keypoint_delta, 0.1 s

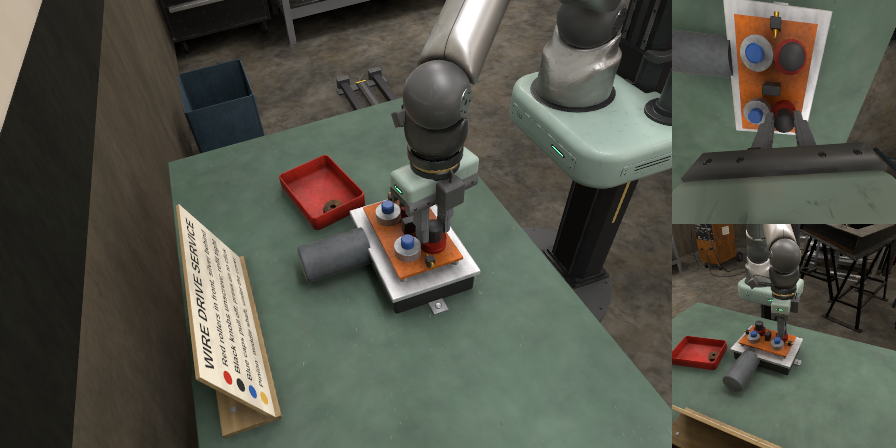R 79 545 507, 0 100 0, 88 0 47, 27. Camera 648, -8 71 70, 99 12 0

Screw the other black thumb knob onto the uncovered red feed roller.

R500500500522500517479500481
